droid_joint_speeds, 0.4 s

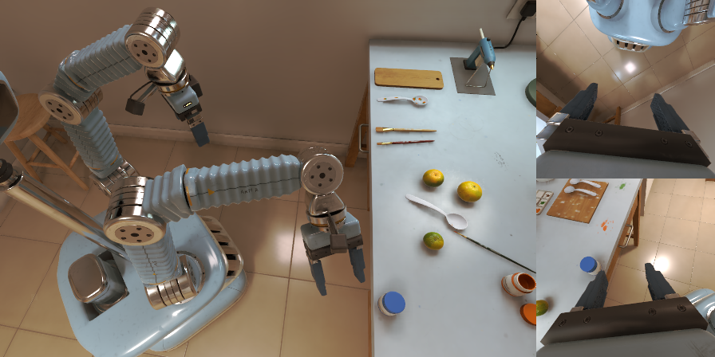R joints 106 -26 76 86 -35 85 -97, 366 -478 117, -23 -64 -73, -95 32 1, 66. L joints -71 21 -21 60 -6 115 48, 312 -26 184, 0 0 -100, 0 100 0, 94. Torso joints 215. Camera 218 -514 704, 25 44 -86, 81 -59 -6

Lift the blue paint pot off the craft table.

[-0.38, -0.07, -0.39, 0.68, -0.63, -1.21, -0.07, 0.35, 0.00, 0.00, 0.00, 0.00, 0.00, 0.00, 0.00, 0.00, 0.000]
